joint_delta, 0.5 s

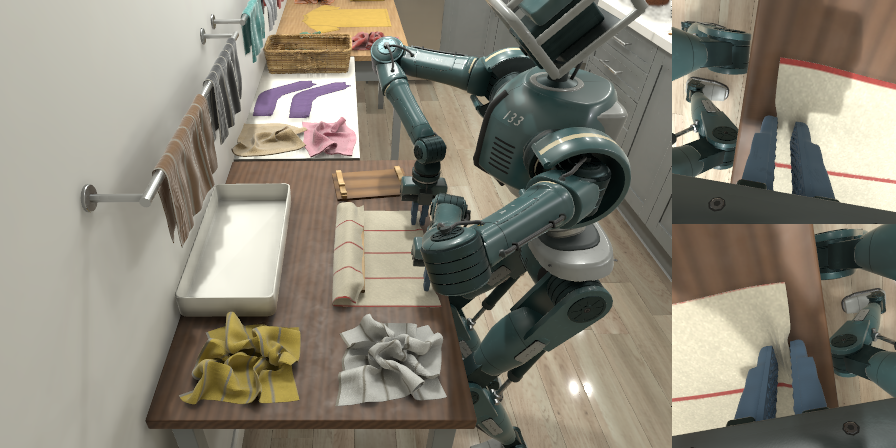R joints 98 27 -125 138 -113 65 24, 257 -101 13, 5 1 -100, -100 0 -5, 13. L joints 92 41 -122 142 -117 72 15, 256 146 14, 6 0 -100, 100 -1 6, 13. Torso joints 357. Base. Camera 457 972 819, 1 -80 -61, -100 0 -2

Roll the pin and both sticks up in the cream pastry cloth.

R502503501493505497489487 L503501504487512496486487 B500500500
